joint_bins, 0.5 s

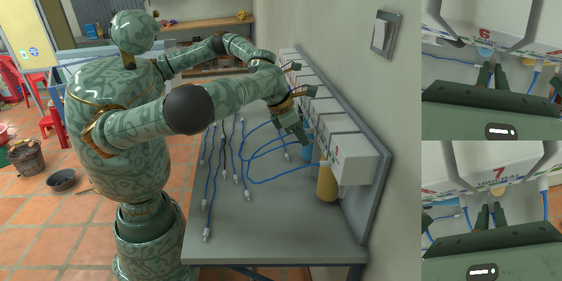R joints 131 32 -115 98 -117 77 -134, 623 -155 224, 49 -1 -87, 0 -100 1, 14. L joints 120 10 -100 82 -128 92 -133, 626 10 225, 49 1 -87, 0 -100 -1, 14. Torso joints 235. Base. Camera 439 -826 664, -11 84 -53, 99 6 -11

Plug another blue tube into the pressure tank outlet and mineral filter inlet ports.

117 118 128 99 128 118 118 0 120 119 127 96 131 115 112 0 128 128 128 128
